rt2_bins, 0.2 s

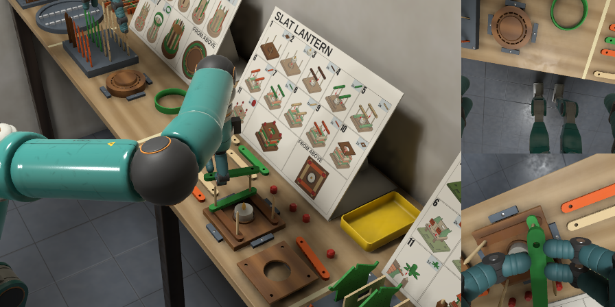R 470 -324 107, 0 0 -100, 43 90 0, 10, tips 0 -15 129, 12 12 131, -12 13 130. L 509 129 263, 0 0 -100, 0 -100 0, 126, tips 0 75 145, 12 -74 147, -12 -74 147. Base. Camera -110 -1078 953, 49 60 -64, 77 -63 0

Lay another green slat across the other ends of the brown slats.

0 125 93 127 129 128 169 255 128 128 128 128 128 128 128 128 128 128 128 128 128 128 128 0 128 128 128 128 128 128 128 128 128 128 128 128
